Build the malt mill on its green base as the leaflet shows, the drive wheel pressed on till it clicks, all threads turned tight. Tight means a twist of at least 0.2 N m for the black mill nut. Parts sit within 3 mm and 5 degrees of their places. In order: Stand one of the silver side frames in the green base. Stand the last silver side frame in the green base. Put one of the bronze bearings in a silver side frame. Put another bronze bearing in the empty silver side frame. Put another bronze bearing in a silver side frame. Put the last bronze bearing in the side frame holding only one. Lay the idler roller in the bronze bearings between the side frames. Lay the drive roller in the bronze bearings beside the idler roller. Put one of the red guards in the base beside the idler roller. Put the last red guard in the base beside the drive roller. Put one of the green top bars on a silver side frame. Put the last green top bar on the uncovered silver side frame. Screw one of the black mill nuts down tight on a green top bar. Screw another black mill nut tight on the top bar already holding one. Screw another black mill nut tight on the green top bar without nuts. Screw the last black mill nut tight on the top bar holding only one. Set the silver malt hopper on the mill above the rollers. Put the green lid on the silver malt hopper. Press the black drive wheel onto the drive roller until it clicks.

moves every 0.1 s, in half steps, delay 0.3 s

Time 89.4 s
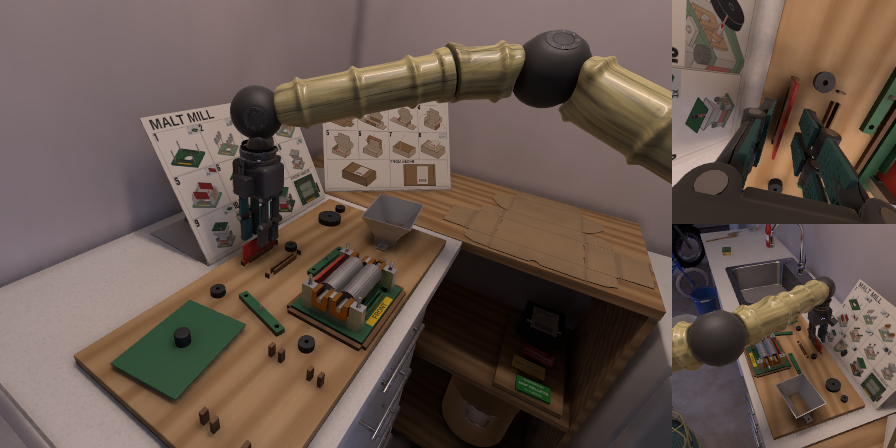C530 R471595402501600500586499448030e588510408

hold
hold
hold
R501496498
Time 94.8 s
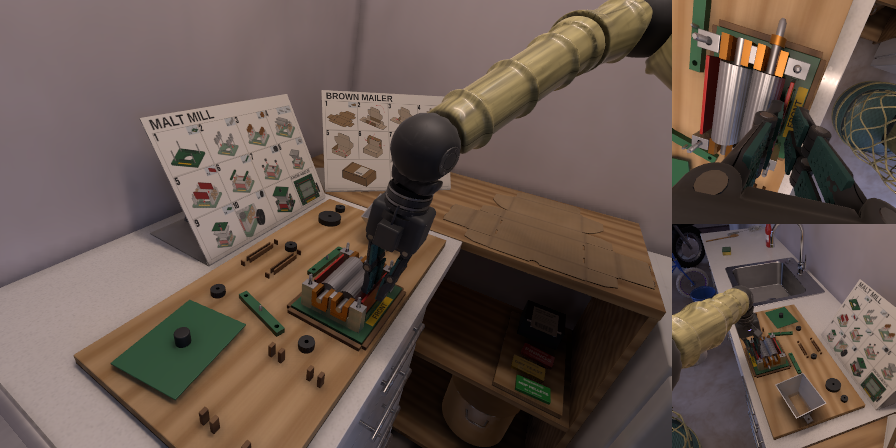C530 R527591365491599506585511449014e628488419

R464444494498506499500e482484484
R431448494498510496500e451488475
R405472494496514492500e420494466
R391494493495516493500e404504460
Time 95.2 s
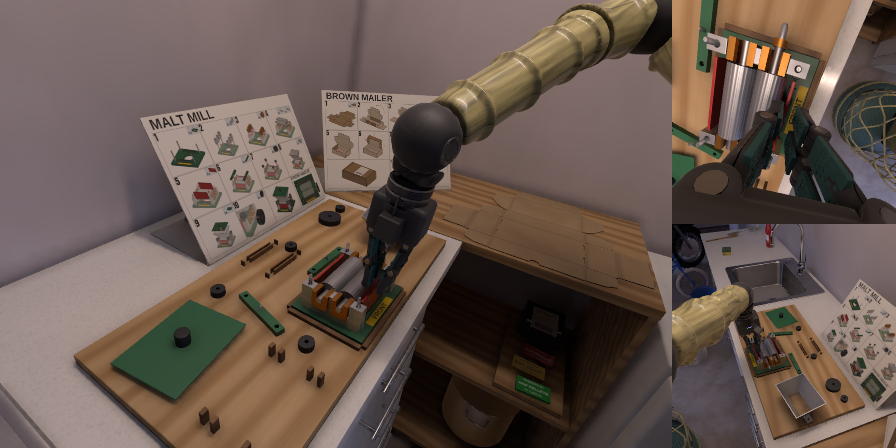C530 R527586364491599506585511448014e629486418

R389510492495518493500e398516461
R394518493497518495500e401526461
R398532494495516496500e407534463
R408546494497514498500e416540467
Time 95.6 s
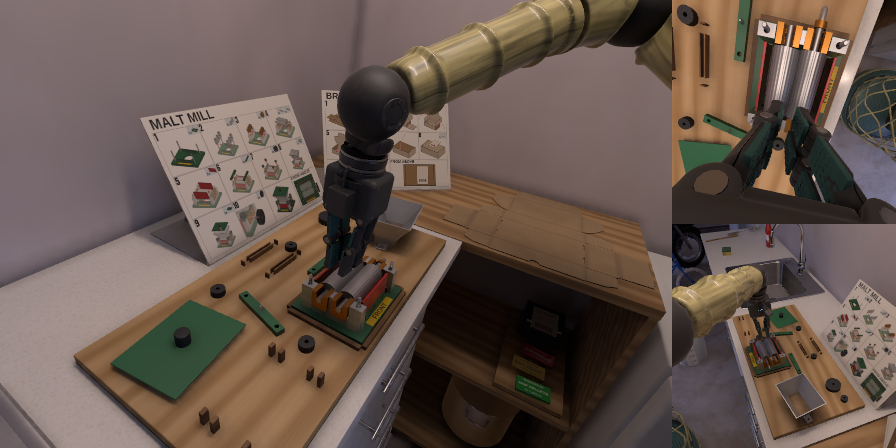C530 R508579363496600503580505440014e615485411

R437554496498510499500
R464554497
R484544500499502502500
R494528501
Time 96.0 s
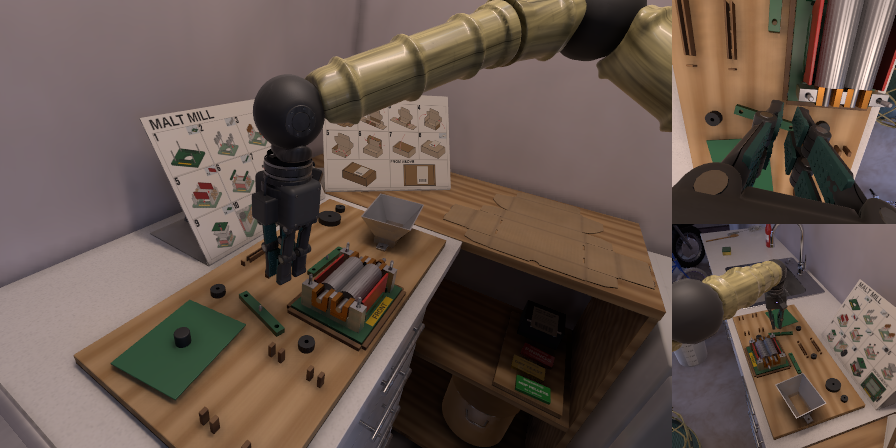C530 R487586361501600500572500431014e594492403

R500516500
R501506498
hold
R500500500
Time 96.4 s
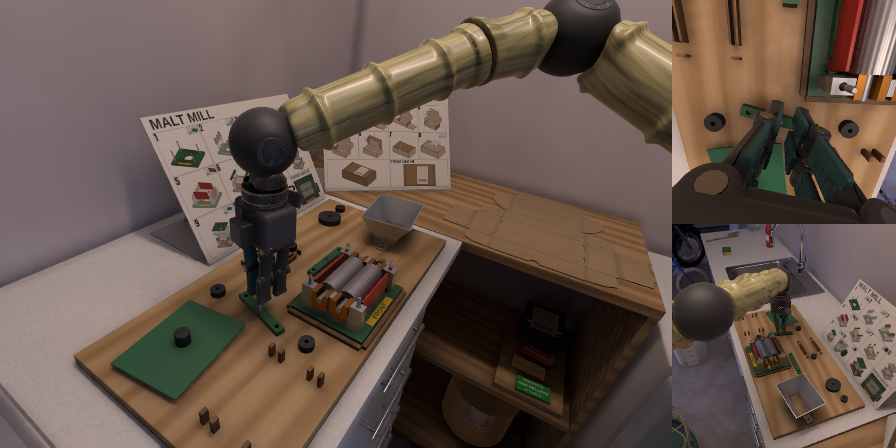C530 R482595361501600499570499429014e588497401

hold
hold
R498516499
R497530500500502500500e490518503
R497532500e492518504
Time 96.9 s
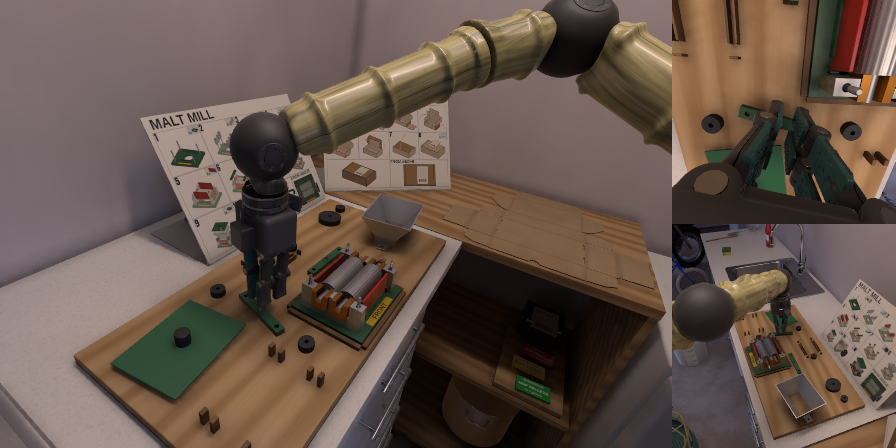C530 R482596361501600499571499429014e588497401

R500522500e494510501
R501510498e497504500
R501504498e500502500
Re500500500
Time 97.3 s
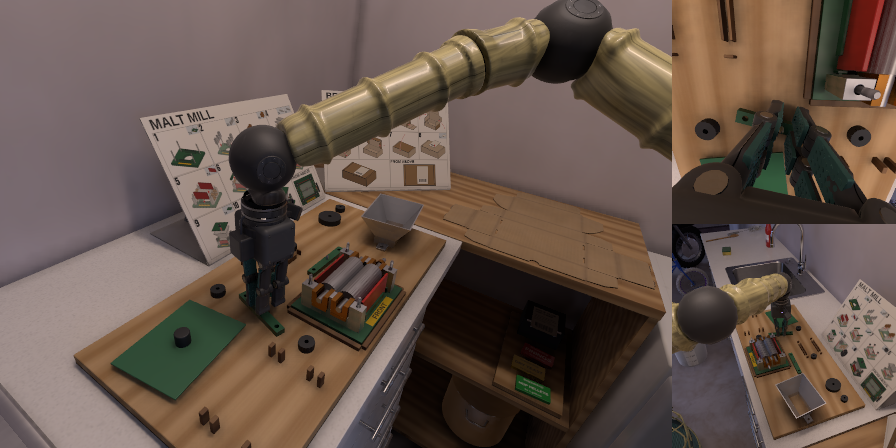C530 R481601361501600499570499428014e587500401

hold
hold
hold
R500500500500500500486
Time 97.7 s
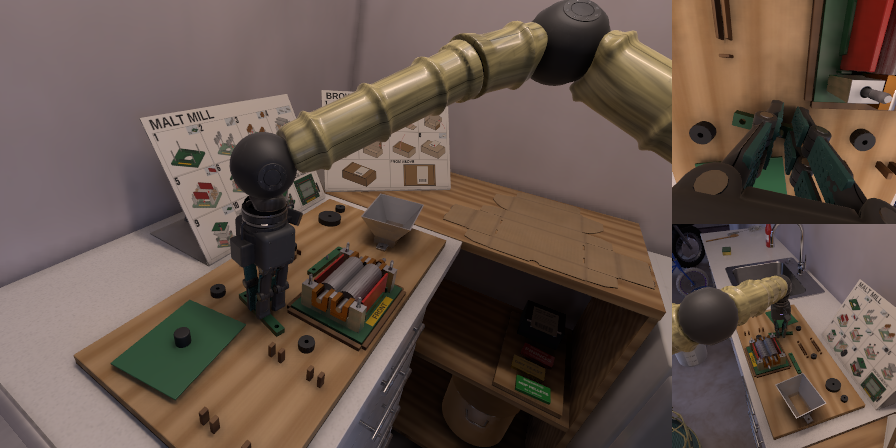C530 R481602361501600499570499429014e586500401

hold
hold
R500500500
R500488500
R500468500
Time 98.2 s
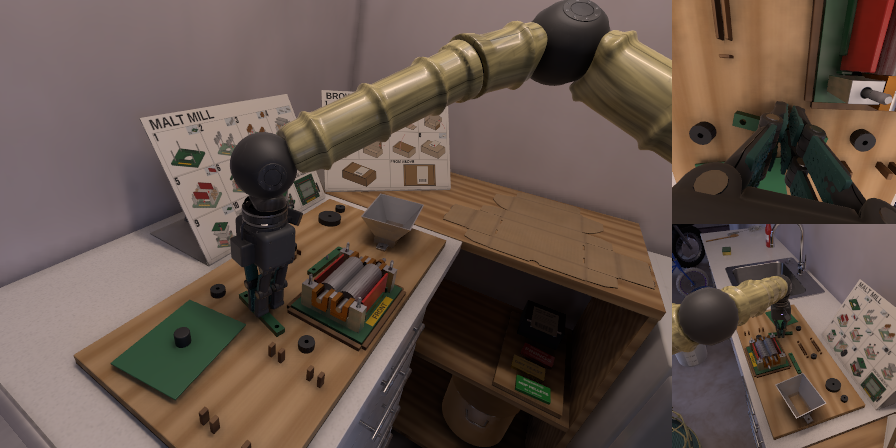C530 R481602361501600499570499429005e586500401

R508442499502498501500e519474502
R525422497500494500500e537464508
R549418495500488500500e553460516
R572430495500482500500e569462526
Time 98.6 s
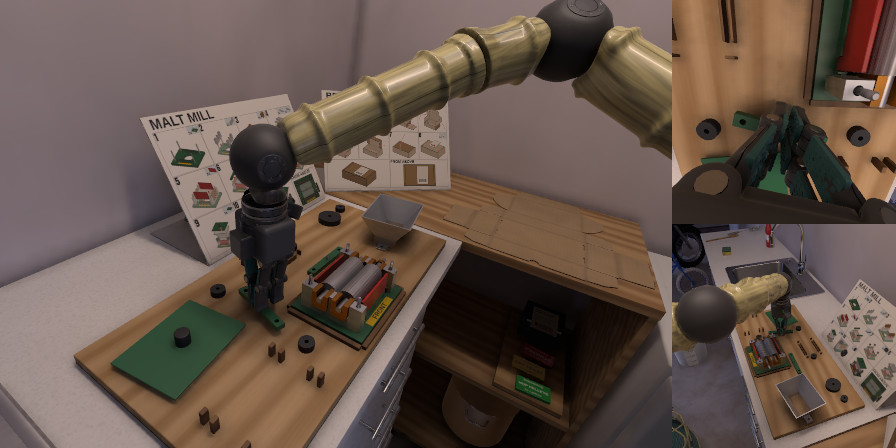C530 R481598361500600499570499429004e587499401

R585448498501478498500e575468531
R588462498500476497500e574476532
R578478498500480497500e563486529
R561496497498484499500
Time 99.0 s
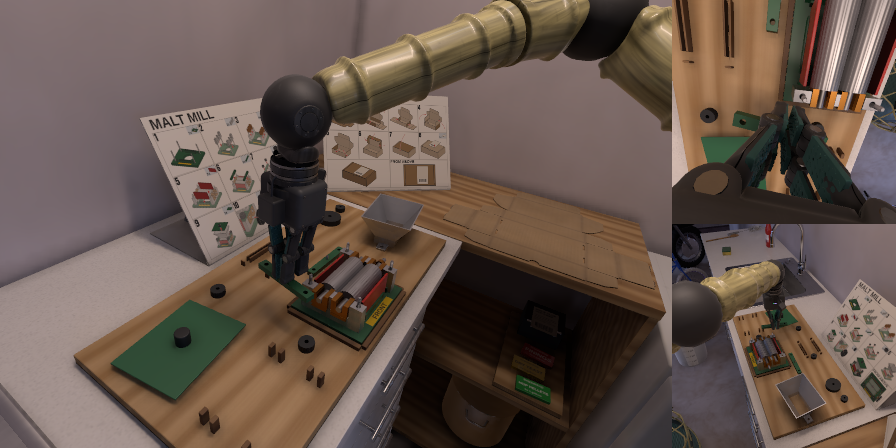C530 R491584361500600500576500435004e598491405

R540510498498490499500
R520516498498494499500
R507512498
R501506498
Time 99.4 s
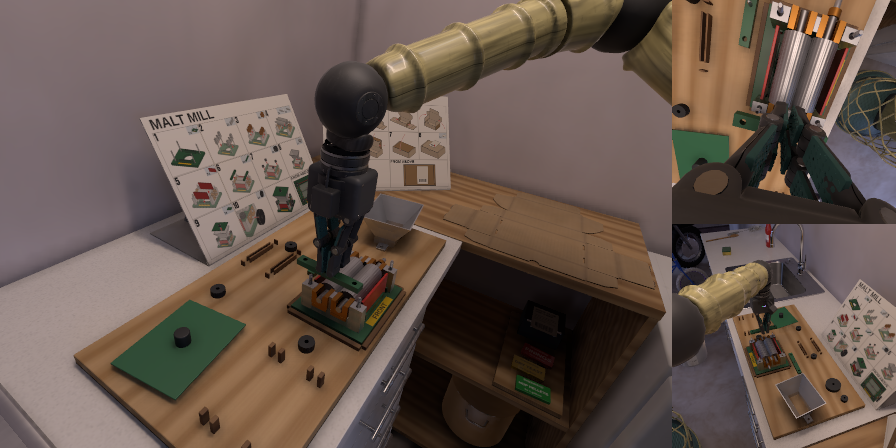C530 R507579361500600500585500447004e612487411

hold
hold
R500500500
hold
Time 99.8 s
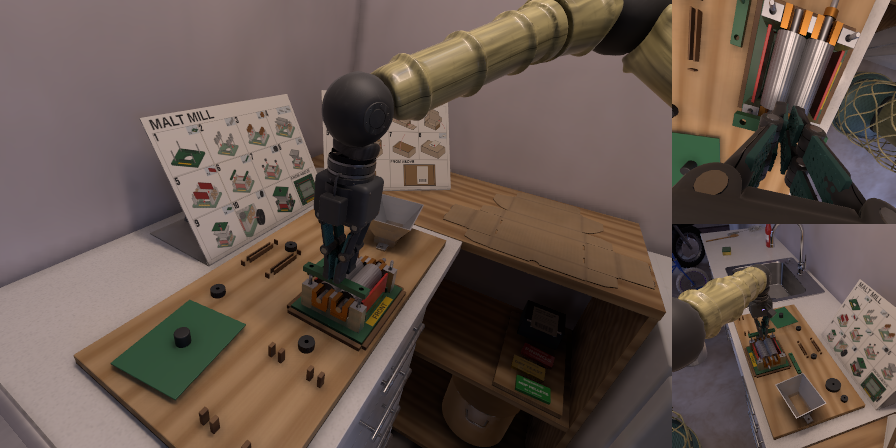C530 R510581361501600499586499449004e613488412

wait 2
R500512497
R500524497502502501500
R500528497
R500522500
R500514500
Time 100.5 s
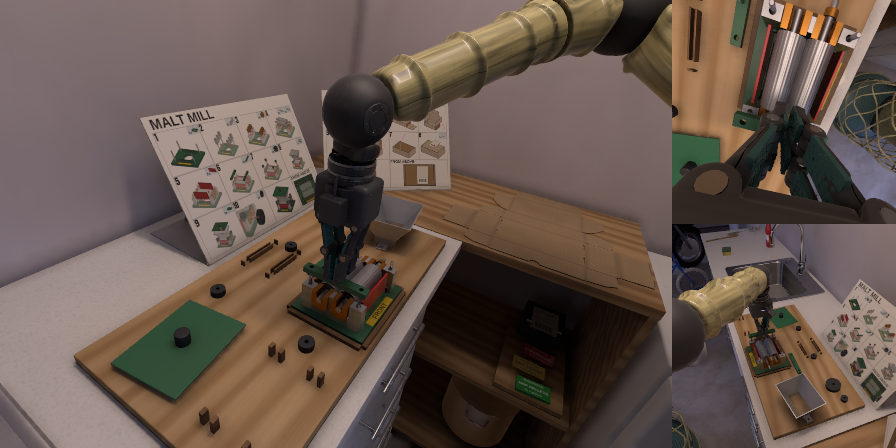C530 R510582361500600499586499449004e613488412

R501508498
R501502498
hold
hold
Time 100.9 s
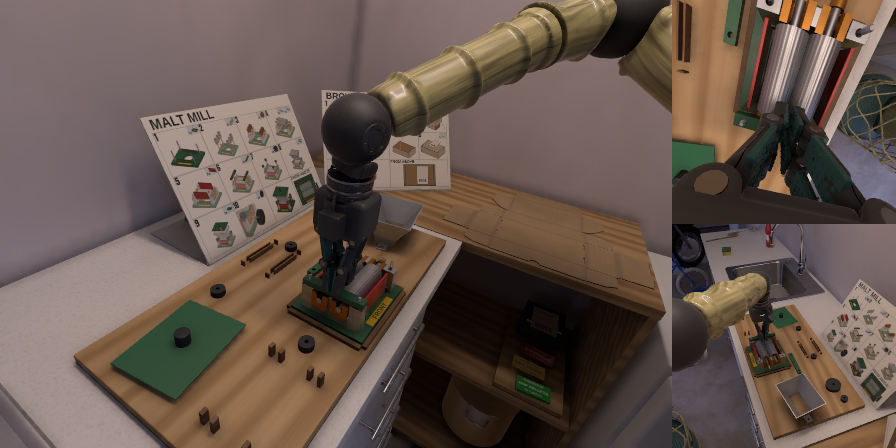C530 R510588361500600500585500448005e611490412

hold
R500500500501500498510
R500500500501500498509e498508503
Re499508504
hold
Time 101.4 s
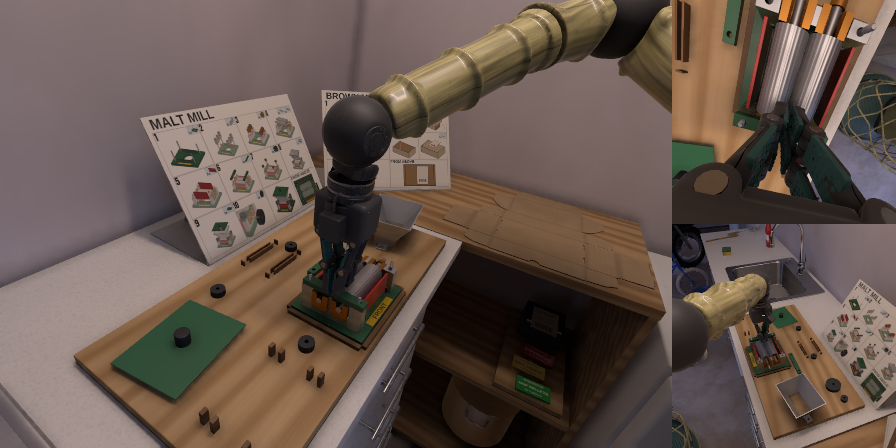C530 R510588361500600500585500448004e612490412

R500498500
R500478500
R499458504500506500500
R497454520500526500500
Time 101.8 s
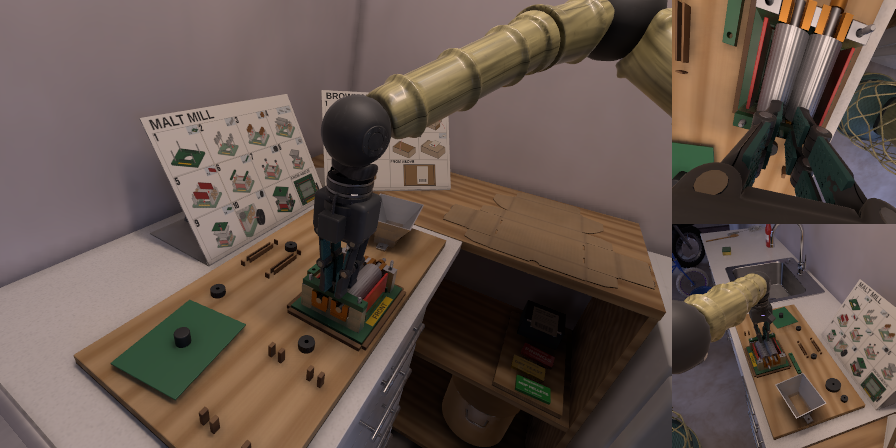C530 R510588361500600500585500448015e611490413

R494464541500548500500e520482498
R491484554500560500500e516490500
R491500557500564500500e510492500
R490508555500564500500e506492499
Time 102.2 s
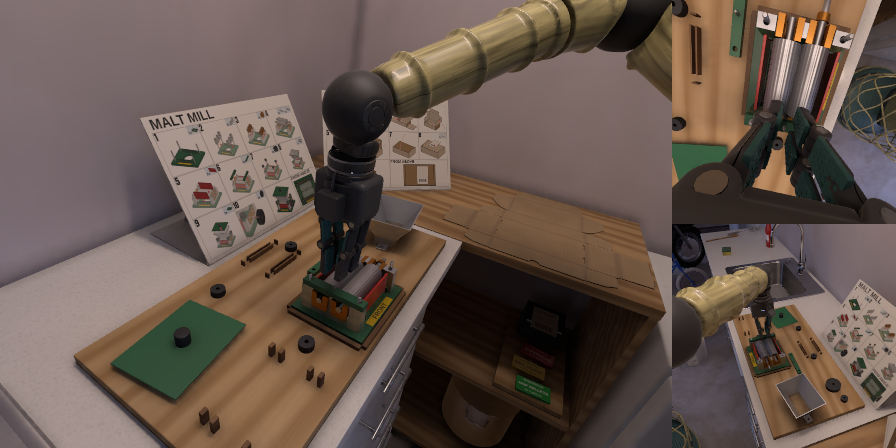C530 R510580364500600500578500437015e614487412

R489512553500564500500e502494497
R491514554500564500500e501496496
R492516555500564500500e500496497
R491514557503564500500e497496498
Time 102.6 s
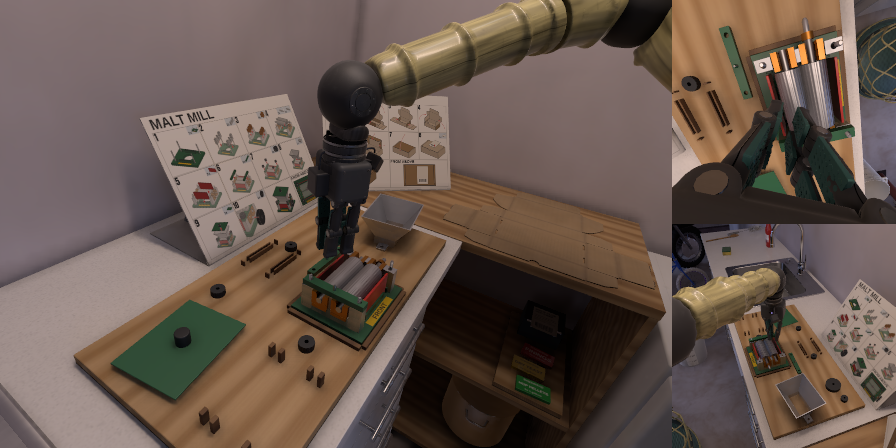C530 R507580376501600500541500409015e616485412

R490516555503564500500e495498496
R489522553500564500500e494498495
R492526552500560500500e492502497
R493534545502550501500e490506500
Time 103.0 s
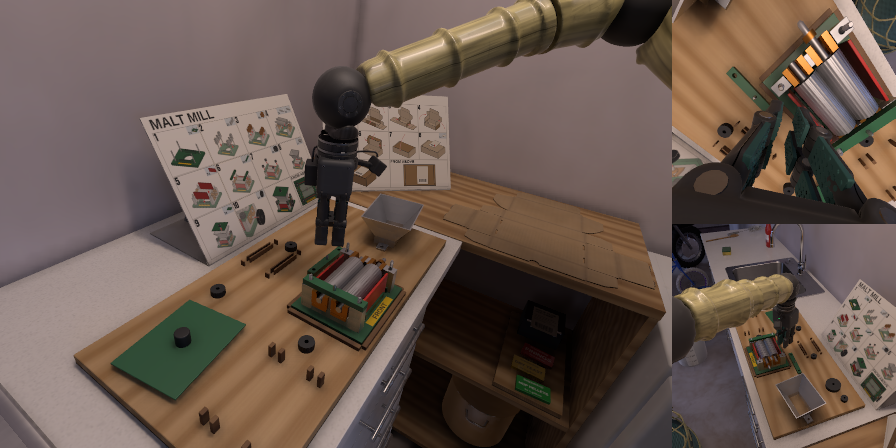C530 R505584388501600500494500400015e616484411

R494540533502540501500e487510500
R497536520500526500500e487510500
R498528509500512500500e492510501
R500516503e494506501
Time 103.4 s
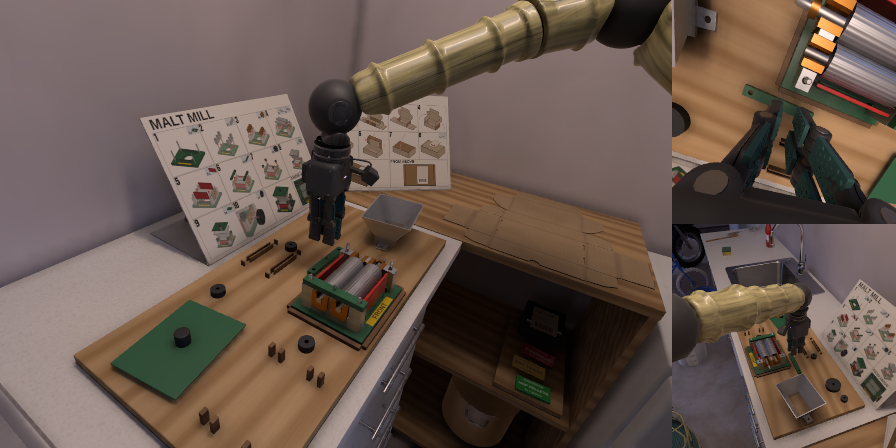C530 R503590398501600500454500411015e614485411

R501508498e497502500
Re499500502
hold
hold
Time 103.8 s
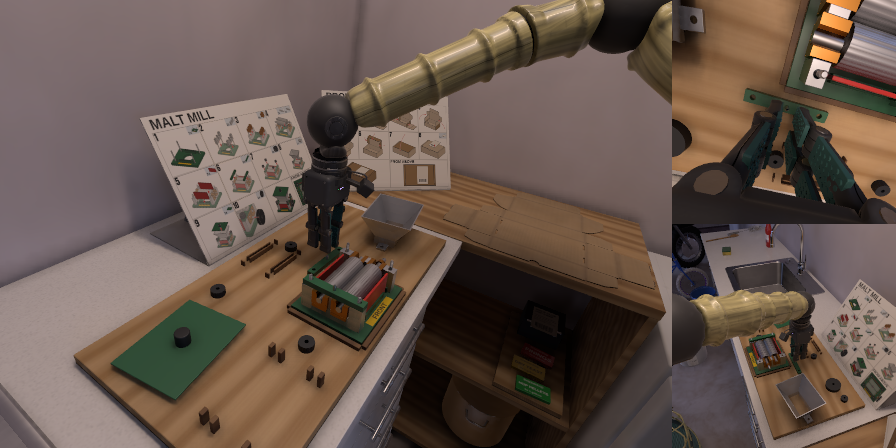C530 R503596401501600499446500416015e612487411

hold
R498514499
R497528500502500501500
R499530502
R500522500
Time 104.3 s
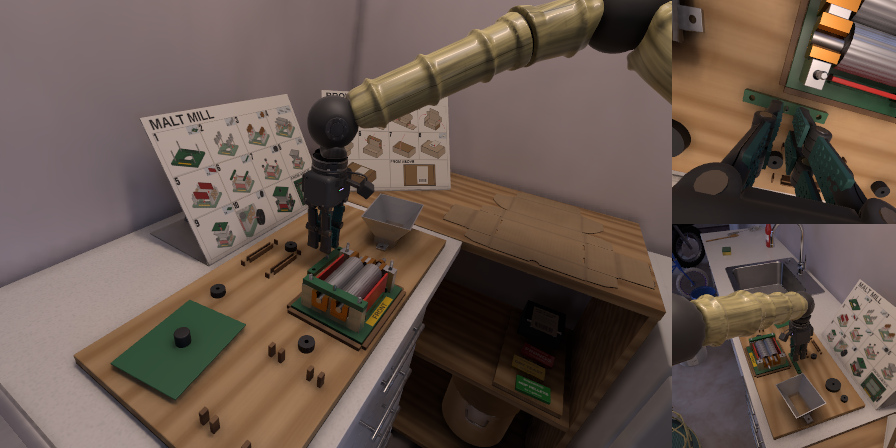C530 R503596400501600500447500415015e612487411

R501512498
hold
R500500500
hold
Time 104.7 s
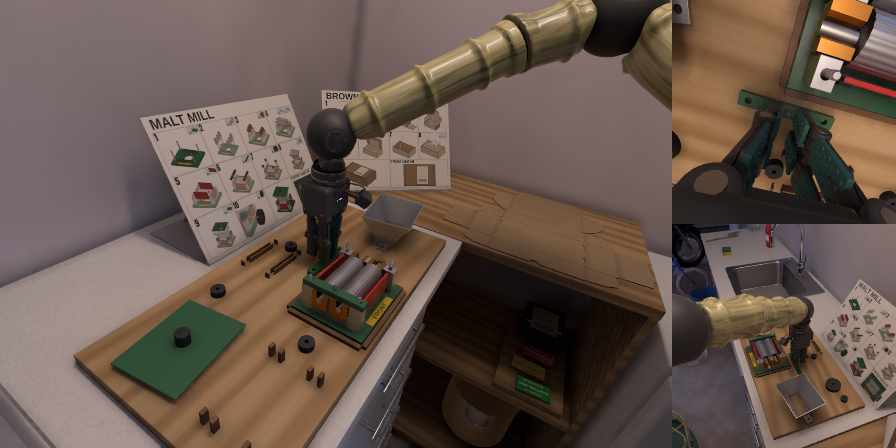C530 R503601401500600500447500415015e610489411

R500500500
hold
R500500500500500500485
hold
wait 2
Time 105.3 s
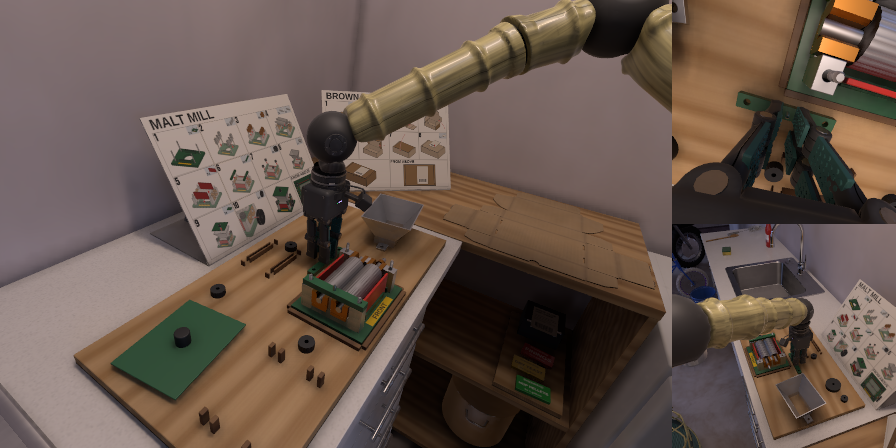C530 R503602401500600500447500415015e610489411

R501496498e503504502
R501476498500502500500e509496502
R502452497500506500500e515480497
R510424490500522500500e524458486
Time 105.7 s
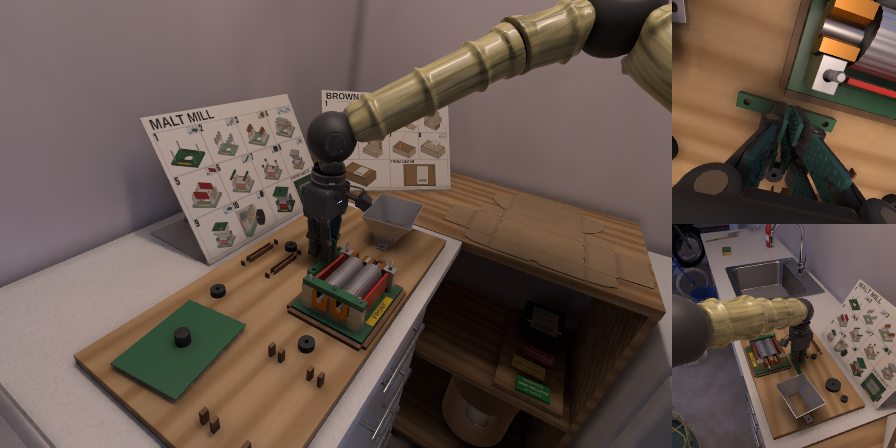C530 R503602401500600500447500415005e610489411

R521414483500540500500e532446479
R526424480500552500500e533442475
R532450479500560497500e525448474
R532470479500564497500
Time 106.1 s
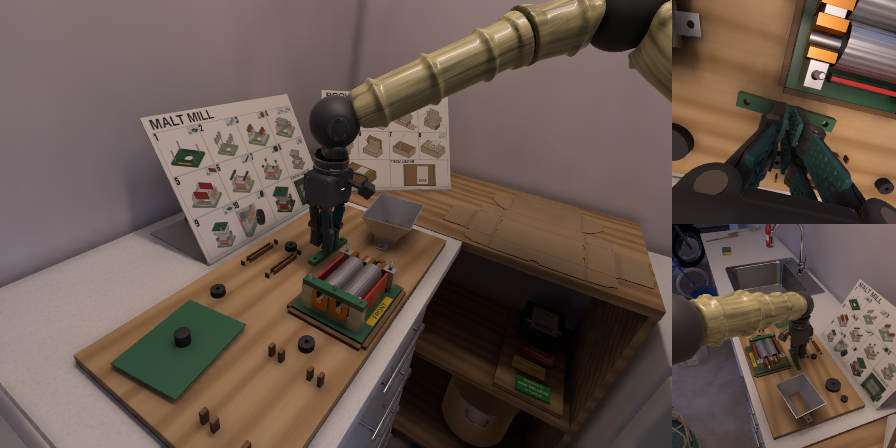C530 R503596401500600500443500418004e613485410

R532476479498564499500
R533478477500564500500e521454470
R533478477500564500500e519456469
R532482479500564500500e517456465
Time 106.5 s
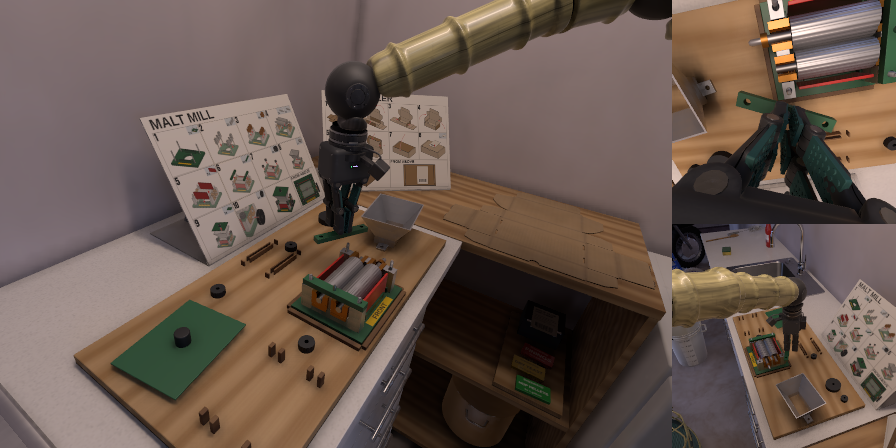C530 R510582396500600500412500452004e620473405

R532482479498564499500e517456462
R532488479498562499500e512458461
R532494479501560498500e508460461
R526508483501552498500
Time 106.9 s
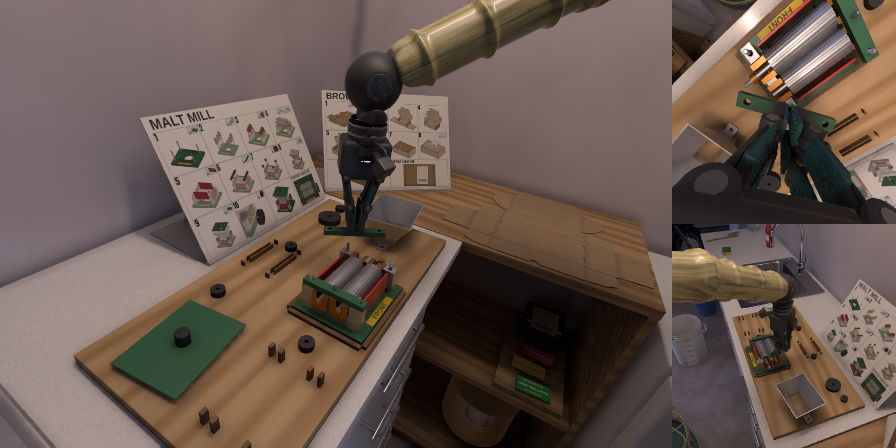C530 R517577392500600500400500497004e624464398

R521518486500542500500
R512524491500526500500
R505522497500512500500
R501514498
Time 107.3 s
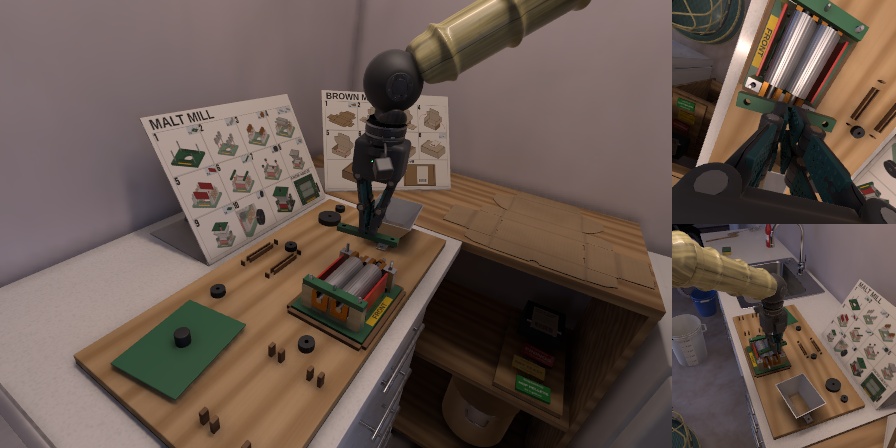C530 R524577388500600500408500540004e626455390

R501506498
R501502498500500500500
hold
hold
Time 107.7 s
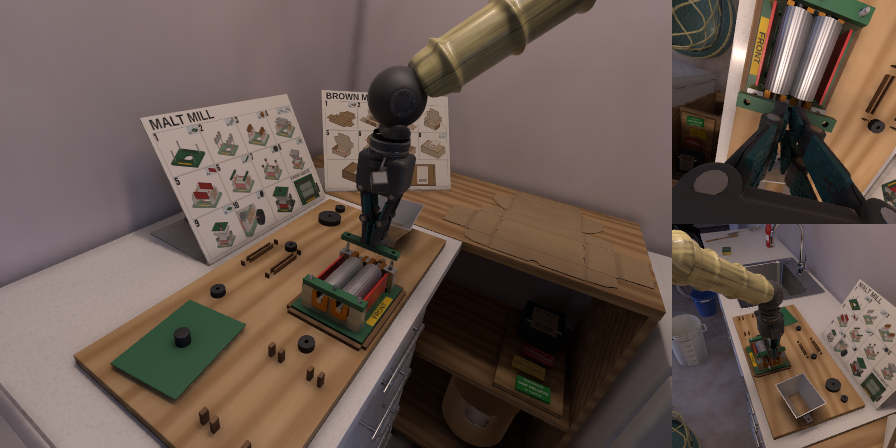C530 R526581387501600500414500551004e624454387

hold
R500512500
R500524500e487512507
R500528500e487512507
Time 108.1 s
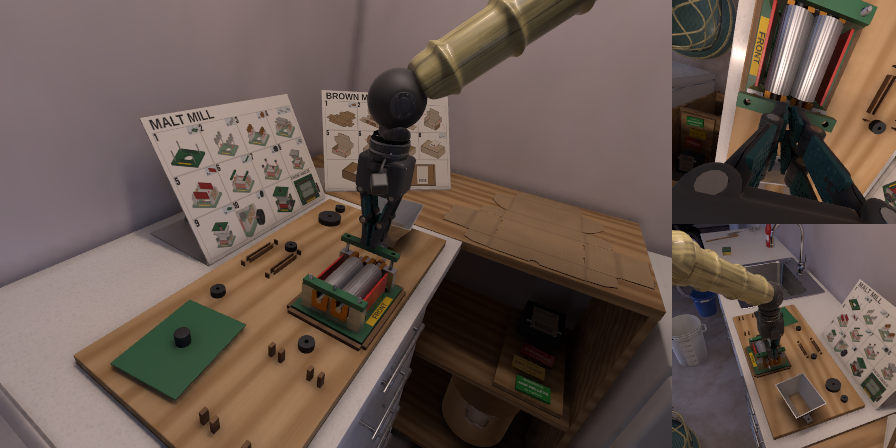C530 R526582387501600500414500551004e624454387

R500522500e489508504
R501512498e493506502
R501510498e494504501
Re496502499
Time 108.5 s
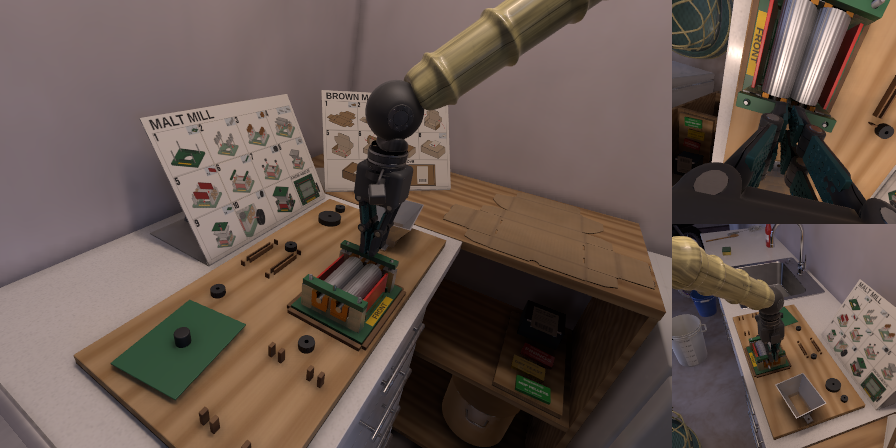C530 R526586387501600500414501551004e622456388

hold
hold
R500498500500500500510
hold
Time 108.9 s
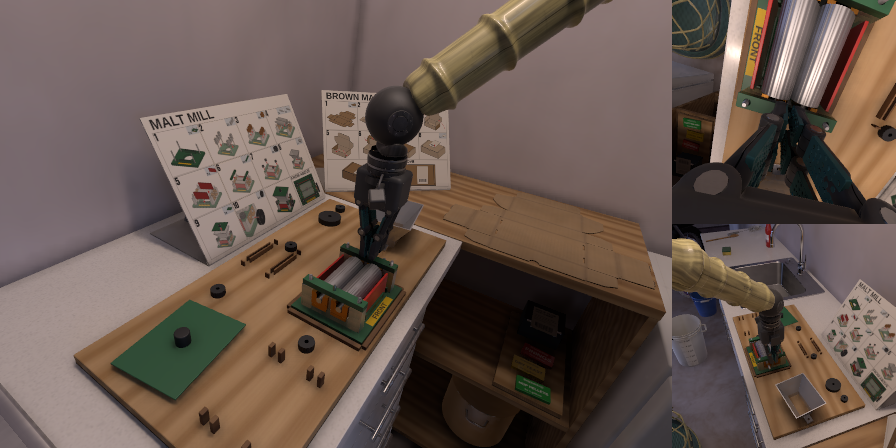C530 R526588387501600500414501551004e621456388

hold
hold
R498488499500498500500
R497468498500496500500
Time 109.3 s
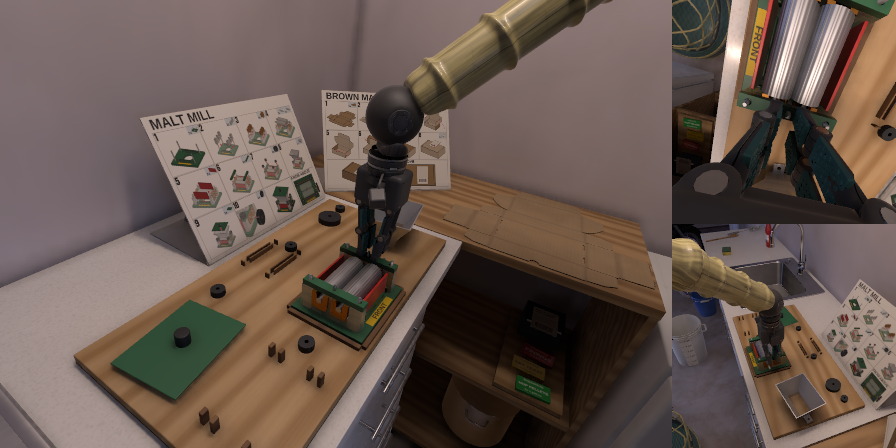C530 R526588387501600500414501551016e621456388

R482462494501476498500e509504507
R459474488501442498500e492528527
R441494487500418500500e475546539
R434506487498410499500e464554540
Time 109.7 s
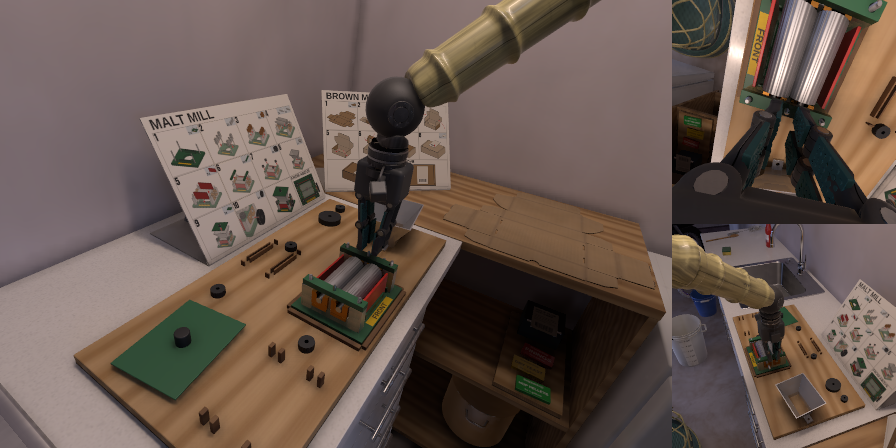C530 R525583387501600500412500548016e622455388

R434510484500408500500e458558538
R435514482499408502500e455558531
R435516482499408502500e453558527
R435516485500408500500e453560521
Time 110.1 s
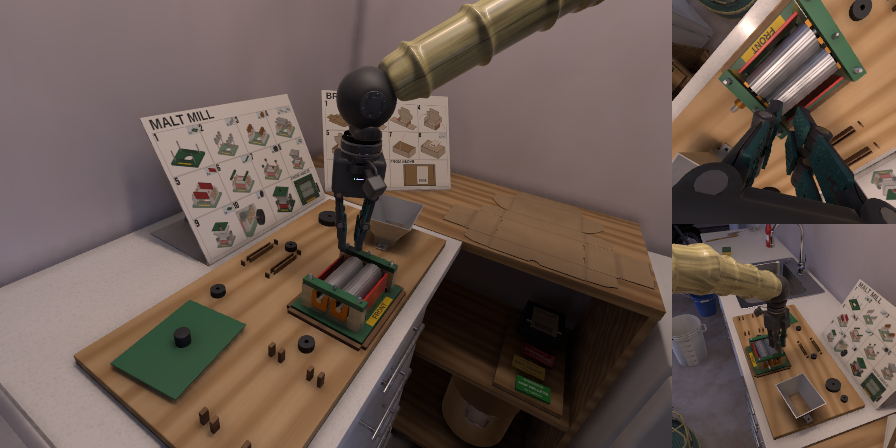C530 R513582384502600501400502491016e618463395

R435514485500408500500e452558519
R435516482499408502500e452558513
R435516482499408502500e450556509
R435516485499406502500e451556505
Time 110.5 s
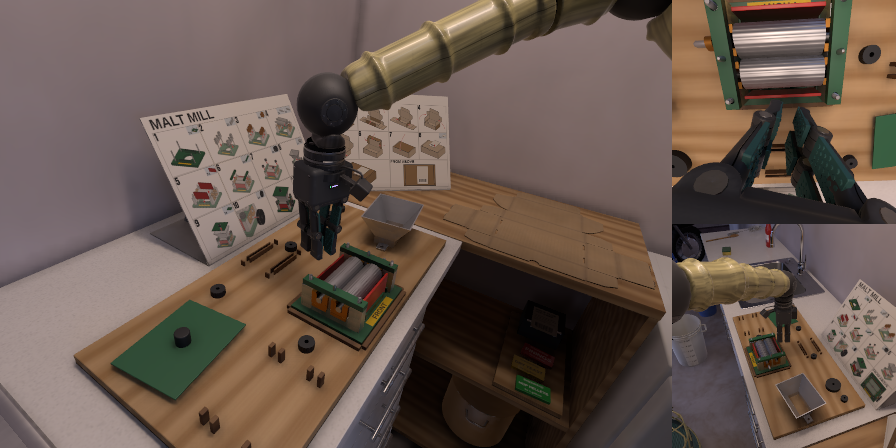C530 R499585380501600501429501430016e608476400

R435514485499406502500e450556502
R437516483500408500500e450556496
R435516482502408501500e448554492
R435516482499408502500e449552488
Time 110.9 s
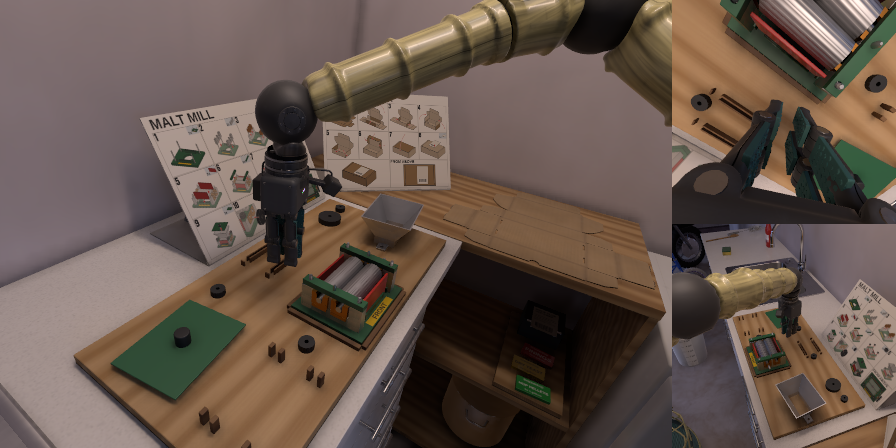C530 R485589377501600500490500401016e597488402

R437516483499410502500e450550483
R438518485499412502500e451552482
R445518485500422503500e456544481
R457518490500438503500e467534484
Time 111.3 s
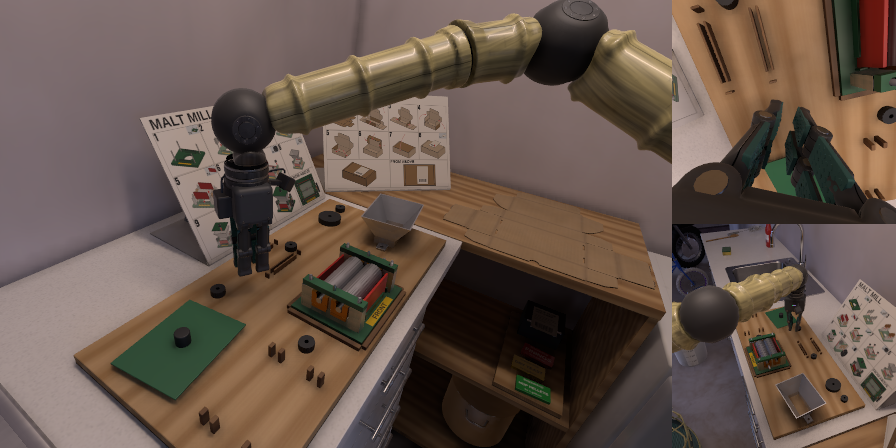C530 R473591373501600500548499412016e585500400

R472514491502456501500e476528489
R484514495502472501500e485520493
R490510497500484500500
R496506499
